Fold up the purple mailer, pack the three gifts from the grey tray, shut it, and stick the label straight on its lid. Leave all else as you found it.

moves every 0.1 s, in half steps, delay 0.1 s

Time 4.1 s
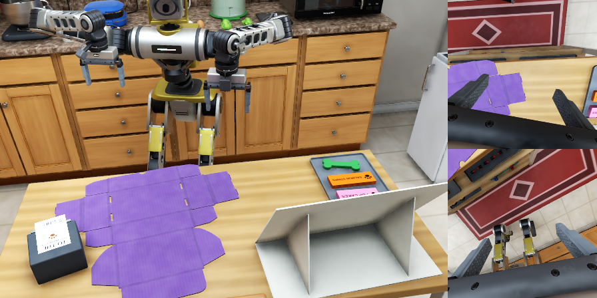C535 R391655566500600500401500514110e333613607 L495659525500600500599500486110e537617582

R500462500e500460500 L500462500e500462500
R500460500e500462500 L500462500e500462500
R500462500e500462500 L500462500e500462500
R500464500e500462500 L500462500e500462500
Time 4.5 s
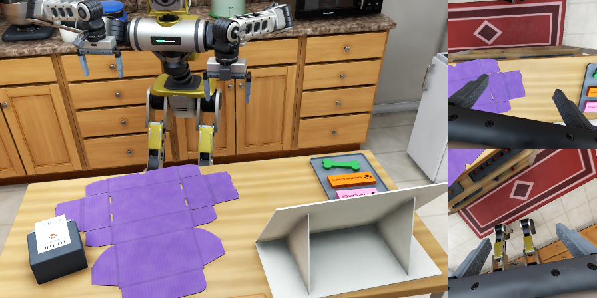C535 R391647566500600500401500514110e333605607 L495650525500600500599500486110e537608582

R500464500e499462498 L500464500e500462500
R500470500e499464498 L500472500e503464500
R500484500e497474500 L500484500e503476500
R500496500
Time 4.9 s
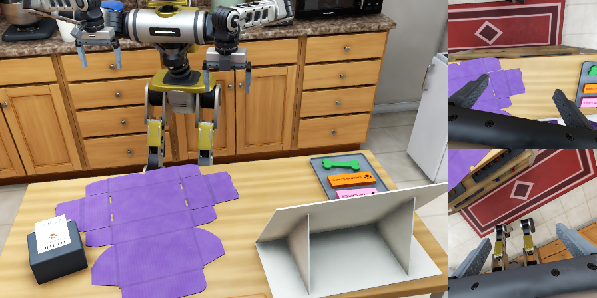C535 R391642566500600500401500514110e333598607 L495645525500600500599500486110e538601582

hold
hold
hold
hold
B500500496
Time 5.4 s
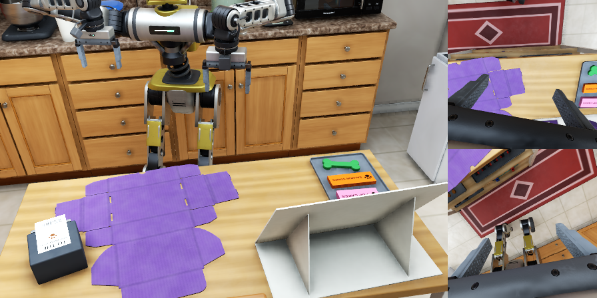C535 R391642566500600500401500514110e333597607 L495645525500600500599500486110e538601582

B500500483
B500500468
L497498500 B500500460
B500500465
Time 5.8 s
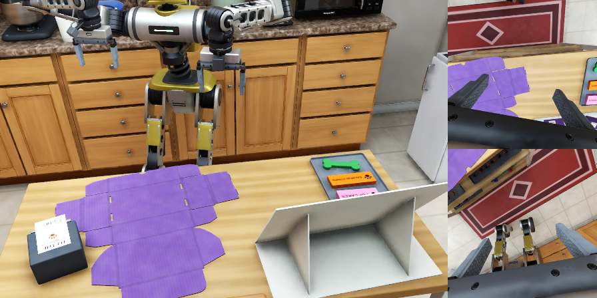C535 R385642569500600500402500521110e329597616 L486645522500600500598500479110e532601574

B500500481
B506500495
B518500502
L500502497 B532500502
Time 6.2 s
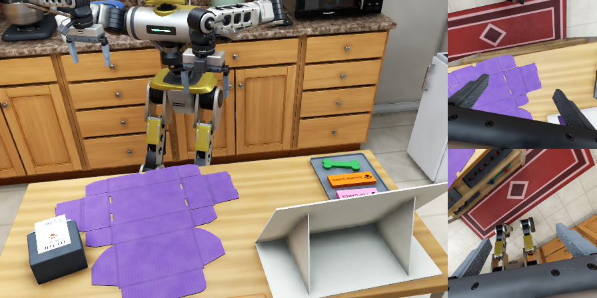C535 R381641571500600500403500526110e327597617 L479645518500600500597500474110e528601568

B545500501
B554500500
B559500500
B560500500
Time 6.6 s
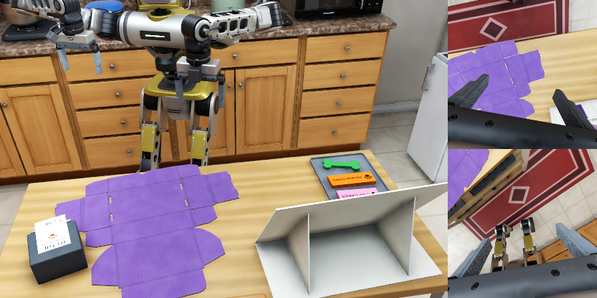C535 R376641551500600500403500525110e322597595 L474645499500600500597500475110e523601547

B557500501
B550500501
B539500500
B526500500
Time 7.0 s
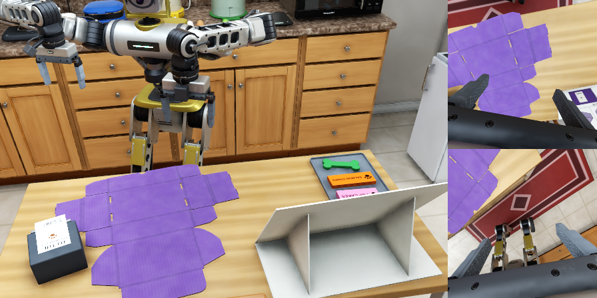C535 R370642527500600500403500525110e316597573 L469645475500600500597500475110e517601526

B512500500
B502500507
B499500520
L503500500 B499500537
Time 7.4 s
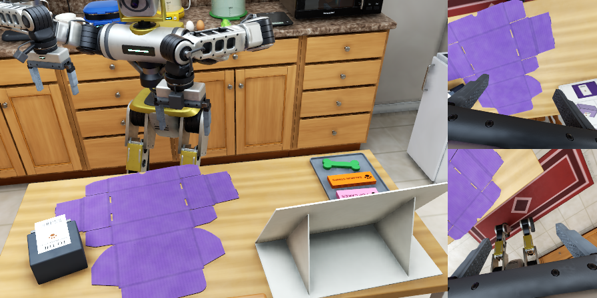C535 R371641522500600500403500523110e316597568 L471645472500600500597500477110e518601525

R502500496 L503502498 B500500551
B500500561
L504500502 B501500567
R501500502 B501500568
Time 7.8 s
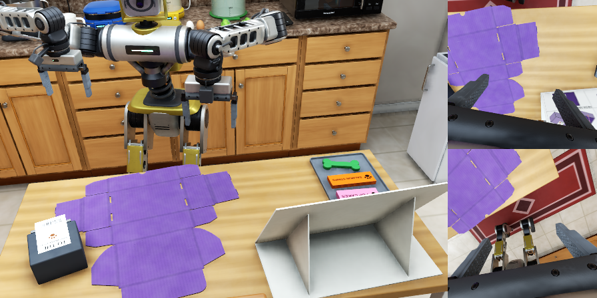C535 R384641514500600500400500508110e325597549 L490645480500600500600500492110e531601543

L500500500 B500500564
B500500556
B500500545
B500500530
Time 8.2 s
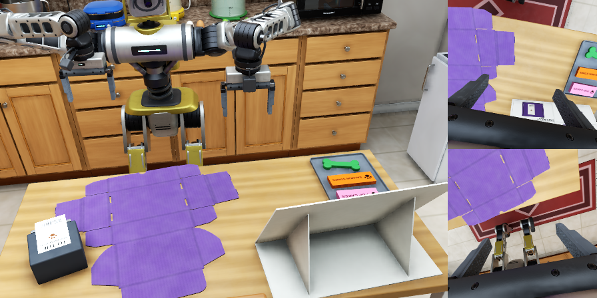C535 R402641508500600500401500490110e336597532 L512645494500600500599500511110e541601561

R497500500 L499500498 B500500513
L496498498
hold
hold
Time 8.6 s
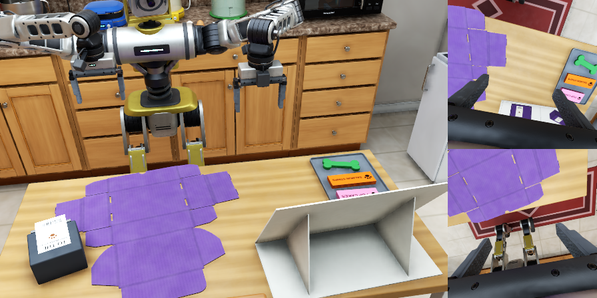C535 R405641507500600500401500486110e338597530 L516645497500600500599500514110e541601564

hold
hold
L499500498
L498504494497502500500
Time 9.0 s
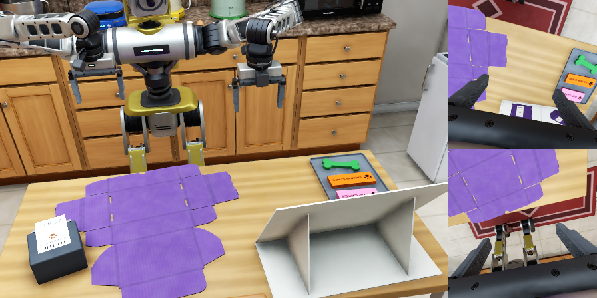C535 R405641507500600500401500486110e338597530 L516645497500600500599500514110e541601563

L498508487493506498500
L494514479490510497500
L491518472488512497500
L489522463484516495500
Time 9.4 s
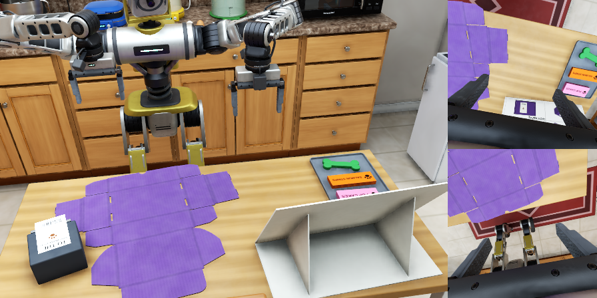C535 R405641507500600500401500486110e338597530 L515648492502600493600499508110e541602562

L486524458480520493500
L481526452478524491500
L475528446476528491500
L467528440471534492500
